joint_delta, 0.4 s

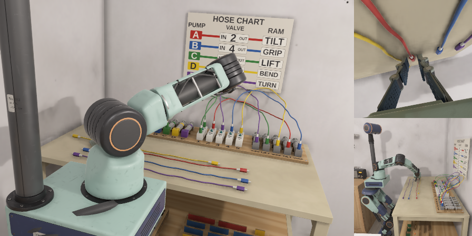R joints -142 -72 -118 113 -5 19 90, 466 300 823, 0 82 -57, -100 0 0, 24. Torso joints 296. Camera -521 -281 1295, 92 24 -31, 28 -96 7

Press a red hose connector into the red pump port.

R500494498498499499496490
